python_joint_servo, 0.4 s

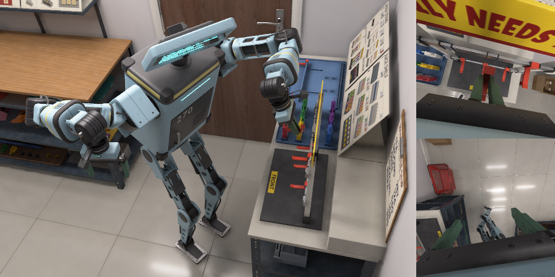R joints 60 128 -20 114 127 -103 62, 220 -508 434, 0 -1 -100, -82 -57 1, 110. L joints 127 21 -95 93 84 -94 96, 543 95 329, 38 18 -91, 43 -90 0, 13. Torso joints 474. Base. Camera 1125 -913 1448, -52 49 -70, 75 65 -10
right.servo_j([1.051, 2.234, -0.351, 1.989, 2.213, -1.796, 1.089])
right.gripper.move(0.110)
left.servo_j([2.218, 0.360, -1.652, 1.627, 1.459, -1.646, 1.681])
left.gripper.move(0.013)
torso.move(0.474)
base.move(0.000, 0.000, 0.000)

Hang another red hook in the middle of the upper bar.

left.servo_j([2.203, 0.348, -1.656, 1.567, 1.438, -1.628, 1.635])
left.gripper.move(0.000)
